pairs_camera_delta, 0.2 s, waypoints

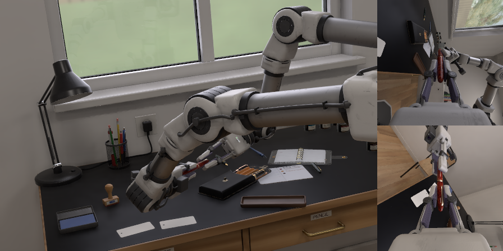R 46 100 1495, -78 46 -42, -56 -81 15, 14. L 3 119 1435, 48 -18 86, 6 -97 -24, 13. Camera 691, -9 -96 -28

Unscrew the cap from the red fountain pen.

R: position x=+1 y=+1 z=+0 rotation rx=+1.5 ry=-1.0 rz=+3.1 grip=-14 | L: position x=-1 y=+0 z=+1 rotation rx=-14.7 ry=+5.5 rz=-26.3 grip=-12
